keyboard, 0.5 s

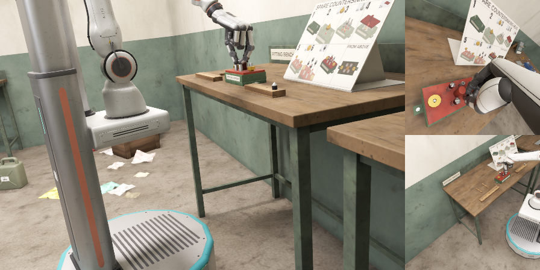R 135 102 1352, -2 100 -1, 86 1 -51, 4, tips 22 50 176, 34 75 178, 8 77 178, -14 61 80, -31 60 72. Base. Camera 1058, -3 28 96, 99 11 0

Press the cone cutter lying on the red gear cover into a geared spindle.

> z24 thumb 0 -12 0 index 1 20 0 middle 0 15 0 ring 1 -1 4 little 0 -2 4
